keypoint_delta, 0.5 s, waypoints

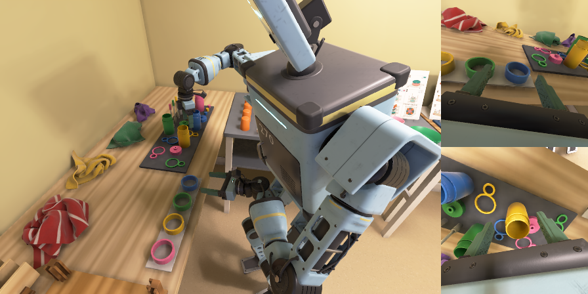R -157 566 935, 0 100 0, 43 0 -90, 78. L -45 643 598, -93 17 32, 32 0 95, 80. Base. Camera 718, 0 61 79, 100 -1 0

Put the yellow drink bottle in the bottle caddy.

R482504492501500500499500500 L500500499500501500500501500 B500500500
